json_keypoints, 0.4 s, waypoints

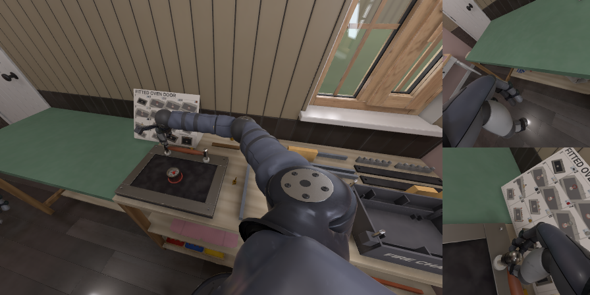R 695 -330 98, 0 0 -100, 96 -29 0, 16, tips 12 30 124, 24 62 125, 4 60 124, -10 41 57, -22 41 51. L 737 207 154, 0 0 -100, -97 22 0, 29, tips 15 -24 125, 24 -69 125, 6 -69 126, -10 -40 66, -21 -39 60. Base. Head -51 42. Camera 102 -65 596, 47 -57 -67, -77 -63 0
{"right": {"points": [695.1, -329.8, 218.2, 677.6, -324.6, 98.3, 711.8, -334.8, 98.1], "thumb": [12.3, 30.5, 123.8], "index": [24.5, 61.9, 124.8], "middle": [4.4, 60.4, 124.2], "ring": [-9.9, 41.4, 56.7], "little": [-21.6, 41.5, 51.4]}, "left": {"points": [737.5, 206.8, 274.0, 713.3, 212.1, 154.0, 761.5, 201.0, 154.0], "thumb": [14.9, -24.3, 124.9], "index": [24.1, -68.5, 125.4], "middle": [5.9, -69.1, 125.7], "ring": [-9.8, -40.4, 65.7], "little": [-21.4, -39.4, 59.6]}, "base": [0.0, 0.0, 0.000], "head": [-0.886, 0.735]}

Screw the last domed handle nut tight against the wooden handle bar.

{"right": {"points": [697.6, -329.1, 218.1, 693.0, -319.8, 98.1, 701.5, -338.7, 98.1], "thumb": [20.0, 65.3, 108.4], "index": [21.4, 46.4, 118.8], "middle": [4.8, 45.8, 116.8], "ring": [-10.5, 42.5, 55.7], "little": [-21.2, 40.9, 51.8]}, "left": {"points": [738.4, 207.3, 273.1, 714.1, 212.6, 153.2, 762.4, 201.4, 153.1], "thumb": [15.0, -24.0, 124.9], "ring": [-9.8, -39.8, 64.9], "little": [-21.1, -38.9, 59.3]}}
